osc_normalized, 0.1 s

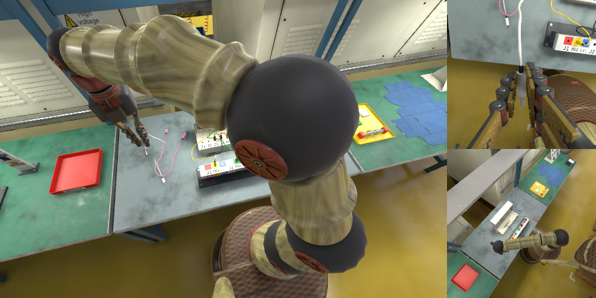R 418 355 441, -7 -6 -100, 18 -98 5, 12. Base. Camera 41 180 922, 50 -12 -86, -23 -97 0

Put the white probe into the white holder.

[-0.018, 0.008, 0.148, 0.020, -0.012, 0.003, 0.89, 0.000, 0.000, 0.000]
